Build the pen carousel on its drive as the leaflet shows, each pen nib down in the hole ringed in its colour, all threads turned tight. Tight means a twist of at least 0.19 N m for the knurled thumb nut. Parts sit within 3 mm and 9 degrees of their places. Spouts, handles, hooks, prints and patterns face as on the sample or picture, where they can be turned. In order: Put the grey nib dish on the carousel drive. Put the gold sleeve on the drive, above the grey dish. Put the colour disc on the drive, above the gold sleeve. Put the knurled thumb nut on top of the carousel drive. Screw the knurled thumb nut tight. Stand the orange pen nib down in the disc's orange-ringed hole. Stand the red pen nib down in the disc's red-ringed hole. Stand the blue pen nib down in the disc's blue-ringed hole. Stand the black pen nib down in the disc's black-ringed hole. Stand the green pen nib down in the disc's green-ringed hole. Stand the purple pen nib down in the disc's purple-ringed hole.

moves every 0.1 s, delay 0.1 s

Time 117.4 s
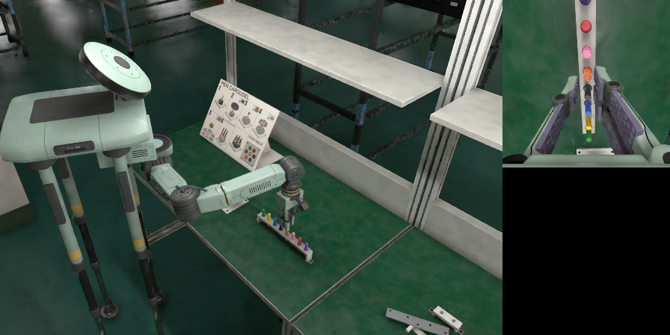C537 R532782534500600500421500438020e447736509

R500514500
R500513500
R500510500500500500487
R500506500
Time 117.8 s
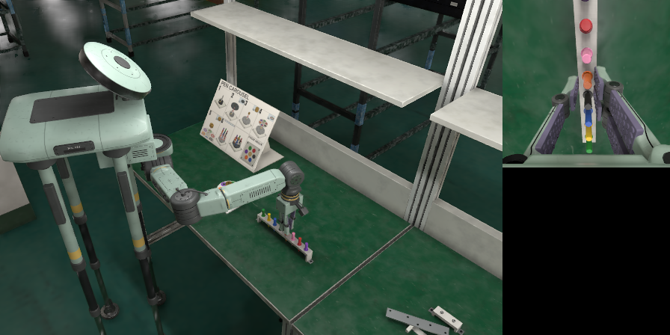C537 R532787534500600500421500438020e447738508

R500503500
hold
hold
hold
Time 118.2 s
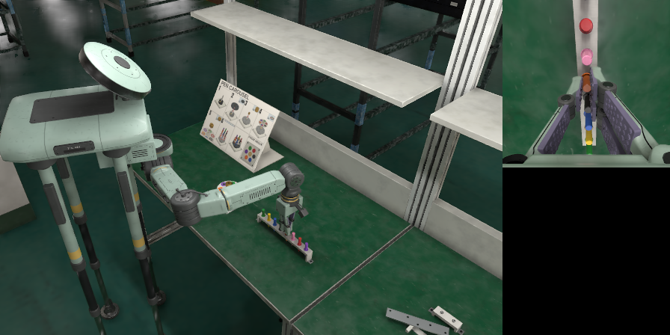C537 R532788534500600500421500438008e447739508

R500500500500500500497
hold
hold
R500489500
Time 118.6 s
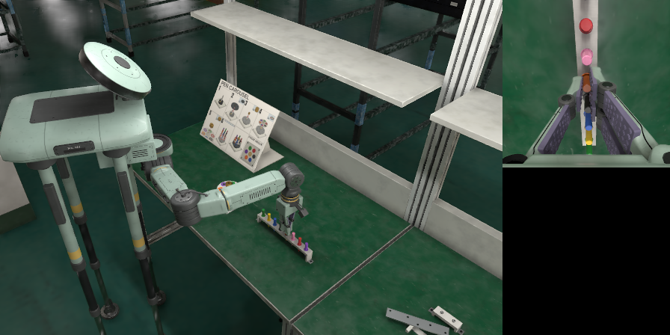C537 R532788534500600500421500438008e447739508

R500476500
R500467500
R499463501
R494463506500498500500
